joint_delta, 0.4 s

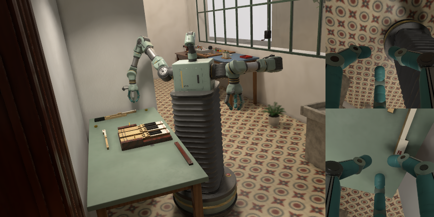R joints 34 146 -114 121 -48 23 -99, -69 -582 124, 9 -4 -100, -92 -38 -6, 29, tips 0 -23 147, 19 11 146, -19 11 147. L joints 114 68 -102 125 -115 115 -40, 369 331 221, 0 0 -100, 52 -85 0, 32, tips 0 24 147, 20 -12 147, -21 -12 147. Torso joints 349. Base. Camera 1930 528 771, -87 -37 -31, -35 93 -12

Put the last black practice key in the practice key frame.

R405422549450654464755503t500499500i502501500m498501500 L500500500500500500500499t500500500i500500500m500500500 B500500500
